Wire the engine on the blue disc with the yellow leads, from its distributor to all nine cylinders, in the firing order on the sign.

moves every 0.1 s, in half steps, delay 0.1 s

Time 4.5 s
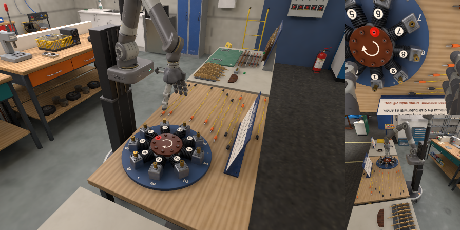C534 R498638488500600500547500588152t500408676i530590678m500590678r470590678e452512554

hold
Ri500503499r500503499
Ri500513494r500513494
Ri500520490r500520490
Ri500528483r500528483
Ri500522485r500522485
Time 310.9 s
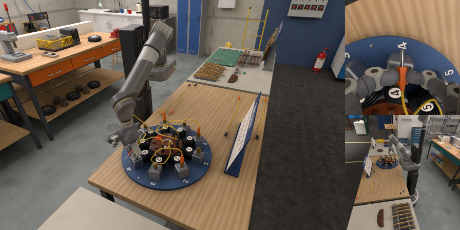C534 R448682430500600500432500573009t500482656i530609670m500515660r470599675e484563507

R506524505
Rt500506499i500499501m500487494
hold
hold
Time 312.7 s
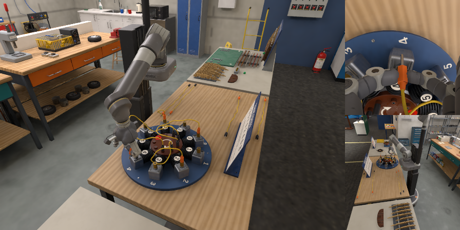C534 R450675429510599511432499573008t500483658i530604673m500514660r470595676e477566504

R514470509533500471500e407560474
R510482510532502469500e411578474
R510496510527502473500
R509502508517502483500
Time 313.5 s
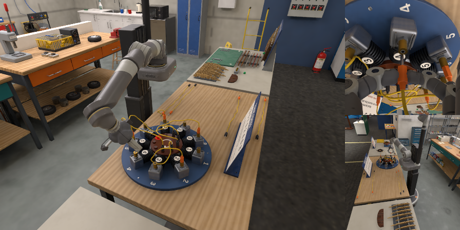C534 R454670432534587536432496574008t500483658i530604673m500514660r470595676e458584499

hold
R500502503
R500504503
R498508501
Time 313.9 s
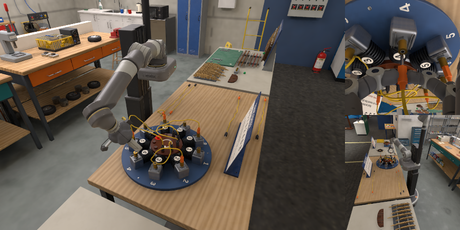C534 R454670432534587536432496574008t500483658i530604673m500514660r470595676e458584499

R498512501500498503500
R500512500
R503510500500500500500
R501512502
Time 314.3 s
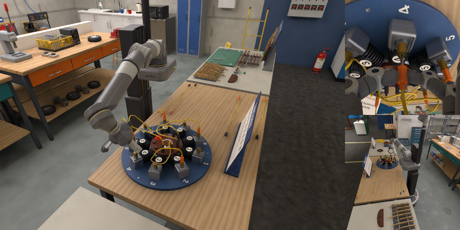C534 R454672432533587536432495573008t500483658i530604673m500514660r470595676e458586499

R500512500
R501510502
R501512502
R501514502
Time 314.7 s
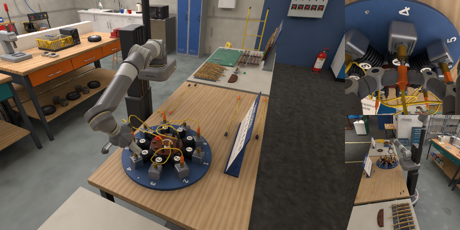C534 R454674432533587536432496573008t500483657i530604673m500514660r470595676e458587498

R501518502
R501518502
R501516502
R501520502
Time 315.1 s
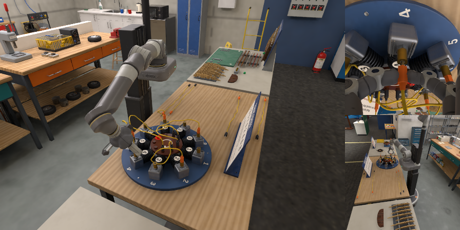C534 R454676432533587536432496573008t500483657i530604673m500514660r470595676e458588498

R501522502t500523485r500499501
R501526502t500524484m500462470
R501530502
R500528500
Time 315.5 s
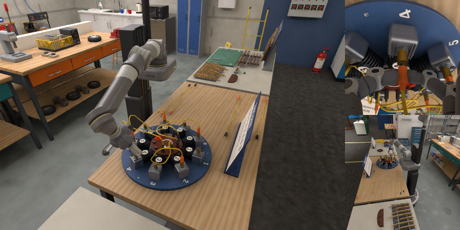C534 R454678432533587536432496573008t500483657i530604673m500515660r470595676e457590498

R501520502
R501524502
R501528502
R500502497500500500500
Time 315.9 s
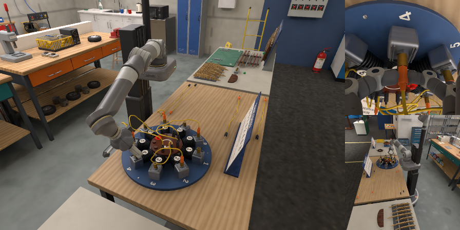C534 R454679432533587536432496573008t500484657i530604673m500515660r470594677e457590498

R500502500
hold
hold
hold
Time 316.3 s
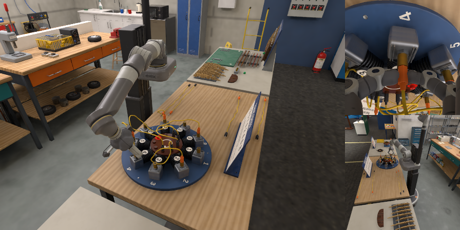C534 R454679432533587535432496573008t500484657i530604673m500515660r470594677e458589498

hold
R500500500
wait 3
Rt500522484i500504497m500463471
Rt500511493i500502499m500479488
Rt500499500i500501500m500499500
Rt500498500m500501500
Rt500497500m500502500
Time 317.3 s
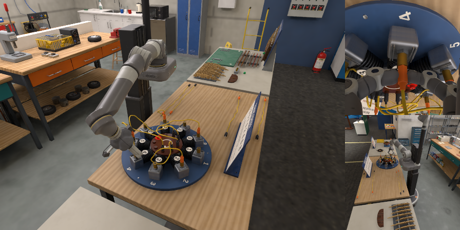C534 R454679432533587536432496573011t500482658i530604673m500516661r470594677e458589498

Rt500497500i500500501m500503500
Rt500492500i500507496m500508500r500510495
Rt500484500i500513491m500518499r500517491
Rt500482505i500513491m500523508r500517490
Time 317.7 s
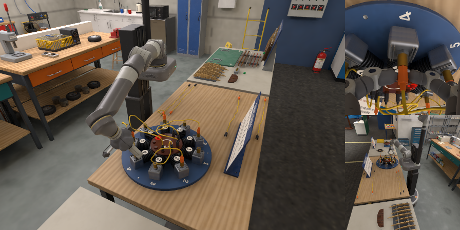C534 R454679432533587536432496573026t500475658i530609669m500524661r470602673e458589498

Rt500481513i500508494m500520514r500516489
Rt500485515i500505496r500515489
Rt500490510i500505496r500512491
Ri500505496
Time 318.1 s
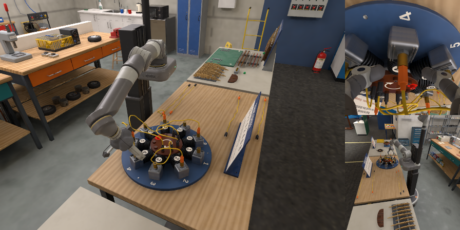C534 R454679432533587536432496573067t500455672i530618663m500545674r470622659e458589498

Ri500505496m500500501r500502498
Ri500505495
Rr500501499
Ri500504496r500503497
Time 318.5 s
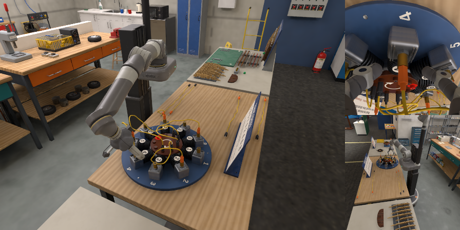C534 R454679432533587536432496573069t500452673i530621660m500545675r470622659e458589498

R497496500i500503497
R489488498i500503497
R476468495493500498500
R464442492482500493500i500503497
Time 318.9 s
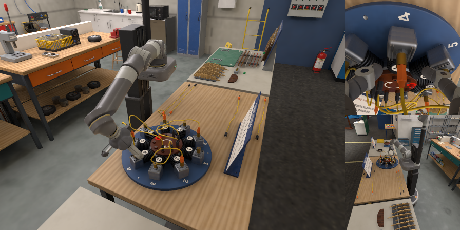C534 R451676432534588534432498573068t500453673i530619662m500545675r470622659e456587499

R482424489473500490500i500503497
R518420484467502489500i500503497
R556426478468502491500i500506494
R579438479475502493500
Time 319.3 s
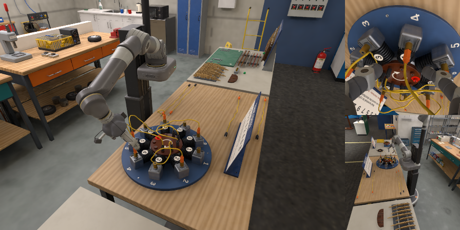C534 R454660427541590513433520572068t500453673i530618663m500545675r470622659e458564505

R587444480479502495500
R591446478479504495500
R592444480479504495500
R590444481479504495500
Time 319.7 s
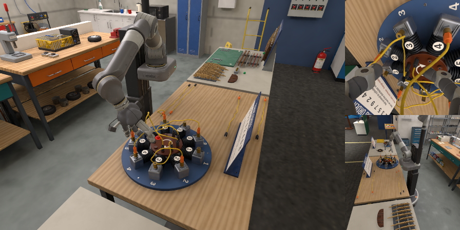C534 R474647422545590498436534569068t500453673i530619662m500545675r470622659e468550513

R588444478481504494500
R588442478481504494500
R581434475482504496500
R567424473485504496500
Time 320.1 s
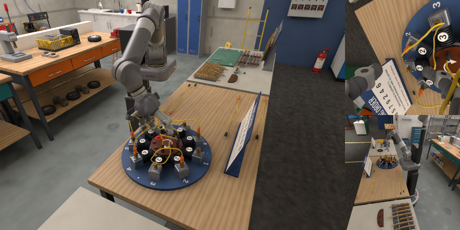C534 R493634417548586484440546565068t500453673i530619662m500545675r470622659e476541520

R548414467490502497500
R532404462t500501499i500506494r500502498
R528390464499500498500t500506493i500504496
R530368470t500512486m500492502
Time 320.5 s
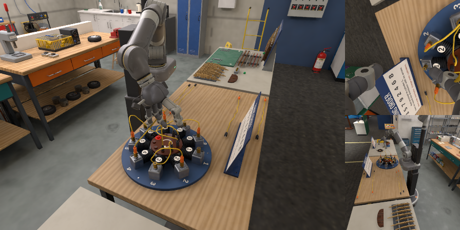C534 R498620409550584478443551564085t500455671i530626656m500563675r470622660e477540521

R535370497500480507500t500511487m500495504r500503497
R519452533506454515500t500508491i500502498m500505502
R513512538508438511500m500506501
R506526542506434508500
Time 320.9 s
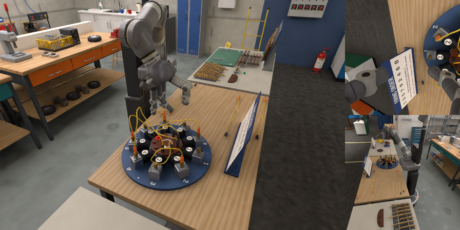C534 R505604413550586493424548545067t500467659i530620661m500557678r470621660e477545517

R512526553503432508500
R513526555500432507500t500501500
R517532550500432507500
R517534550502432506500t500498506i500503497m500490500r500503497
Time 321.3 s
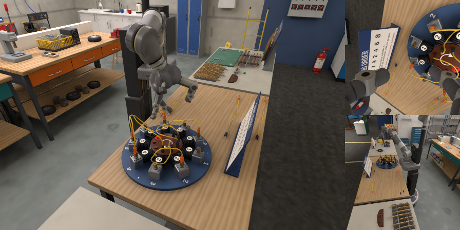C534 R508609424543589516410543501066t500468658i530620661m500558678r470621660e477552512

R516534553500432507500t500504506i500501499m500468496r500500499
R515532554499432506500t500494504i500504496m500493500r500504496
R518532554499432506500t500501496m500494492
R516532553496432505500i500506495m500496483
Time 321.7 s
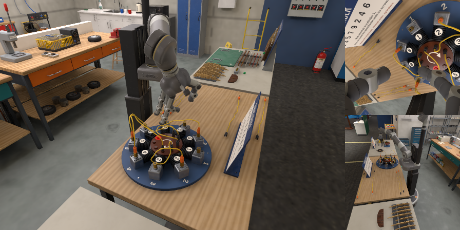C534 R512615436526591533419539456052t500466662i530619662m500542676r470619662e483554512

R518532551495432504500t500503496m500491484
R517530550495432504500m500491490
R513522535497450502500m500490497
R507508517t500492507m500494500
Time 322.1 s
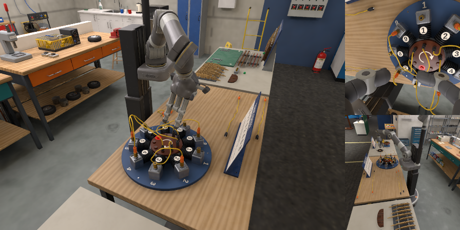C534 R515621446508593537448535422037t500470657i530624658m500530660r470620661e489548516

R501502504501496502500t500488509m500495500
Rt500494506m500495498r500505496
R500500500t500513493i500498502m500480490r500502498
R504504509497488500500t500508494i500501499m500498500r500505496e496490505
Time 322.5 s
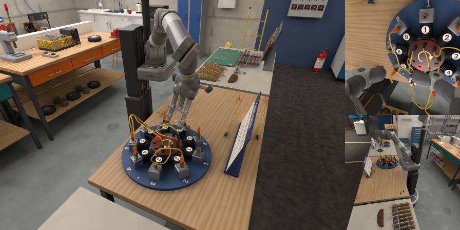C534 R515622446506593537449535421033t500464663i530624658m500520657r470621660e489549516

R513516528494462499500t500510495i500501499
R521524542493442500500m500508505
R529526546493434500500
R528526544493434500500t500503498i500501499m500495498r500502498
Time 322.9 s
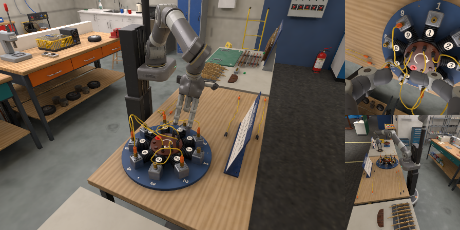C534 R519626454493594533483531407026t500473658i530623658m500522660r470623659e492542523

R524528542493434498500t500502499i500502498m500501500r500503498
R526526543495434496500t500502500
R531526542495434496500r500502498
R531526539494434495500m500501501
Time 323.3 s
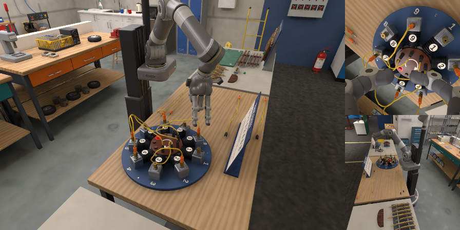C534 R525633463481596522533527410024t500475658i530623659m500522660r470624657e495535531

R531526539494436495500
R531526539495436494500e494474529
R533528538497434492500e492478523
R533528535498434494500e494482522
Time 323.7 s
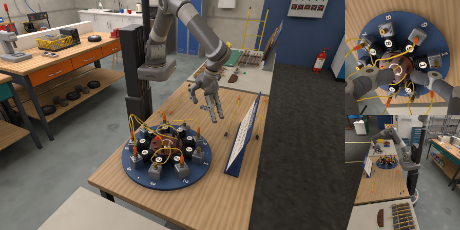C534 R532639471479597508574521437024t500475658i530623659m500522660r470625656e494529537

R536526536498436494500
R538526534498436491500
R537526533500434490500
R535528531501436492500
